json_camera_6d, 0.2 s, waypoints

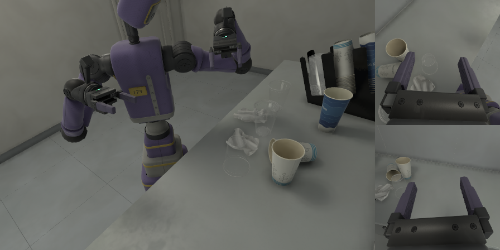R -169 -54 577, 87 28 -41, -49 41 -77, 68. L 112 -178 649, -4 92 -38, -97 5 23, 68. Camera 1385, -11 -79 -60
{"right": {"position": [-0.169, -0.054, 0.577], "rotation": [0.051, -0.870, -0.491, -0.490, 0.406, -0.771], "gripper": 0.068}, "left": {"position": [0.112, -0.178, 0.649], "rotation": [-0.236, -0.381, -0.894, -0.971, 0.055, 0.233], "gripper": 0.068}}

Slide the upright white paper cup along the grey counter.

{"right": {"position": [-0.169, -0.054, 0.576], "rotation": [0.051, -0.870, -0.491, -0.490, 0.406, -0.771], "gripper": 0.068}, "left": {"position": [0.112, -0.178, 0.649], "rotation": [-0.236, -0.381, -0.894, -0.971, 0.055, 0.233], "gripper": 0.028}}
